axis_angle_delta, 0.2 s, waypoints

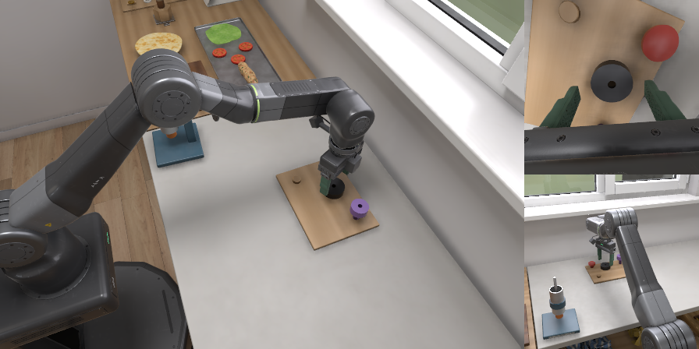R 767 -60 57, 0 0 -100, 90 43 0, 80. Base. Camera 413 -505 792, 20 57 -79, 93 -36 -2

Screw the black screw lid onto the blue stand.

position: 0.0 0.0 -2.1; rotation: 0.04 1.00 0.01 0.1
base: 0.0 0.0 0.0
